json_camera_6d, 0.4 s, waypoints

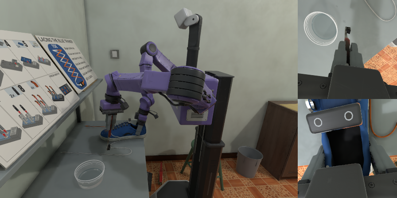R -75 205 1045, -31 92 26, -12 -31 94, 73. L -176 124 718, -16 94 30, 83 -3 56, 9. Base. Camera 567, 2 -95 -31
{"right": {"position": [-0.075, 0.205, 1.045], "rotation": [-0.945, -0.258, -0.201, -0.117, -0.308, 0.944], "gripper": 0.073}, "left": {"position": [-0.176, 0.124, 0.718], "rotation": [-0.539, -0.337, 0.772, 0.826, -0.033, 0.563], "gripper": 0.009}, "base": [0.000, 0.000, 0.000]}

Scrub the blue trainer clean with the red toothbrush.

{"right": {"position": [-0.076, 0.211, 1.047], "rotation": [-0.946, -0.246, -0.209, -0.127, -0.311, 0.942], "gripper": 0.063}, "left": {"position": [-0.178, 0.155, 0.612], "rotation": [-0.779, -0.372, 0.504, 0.565, -0.068, 0.823], "gripper": 0.000}, "base": [0.000, 0.000, 0.000]}
